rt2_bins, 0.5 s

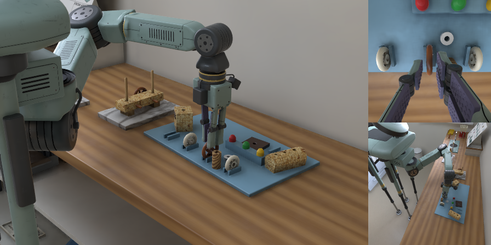R 604 -92 73, 0 0 -100, 0 -100 0, 21. Base. Camera -169 -967 632, 56 72 -41, 79 -62 1

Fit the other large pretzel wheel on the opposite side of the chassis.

0 128 128 124 128 128 128 238 128 128 128
